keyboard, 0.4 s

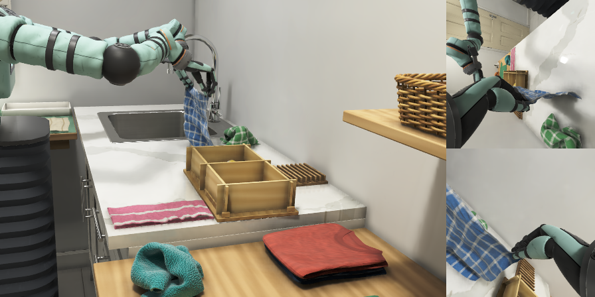R -40 232 1443, 25 96 9, 91 -26 32, 0, tips 12 37 105, 19 44 106, 3 43 106. L -108 233 1632, 50 86 -3, 16 -6 98, 0, tips 13 -36 105, 18 -44 106, 4 -40 106. Base. Camera 443, 1 27 96, 100 -3 0

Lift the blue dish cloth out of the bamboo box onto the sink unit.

R> a30 f39 s11 L> a31 f39 s11
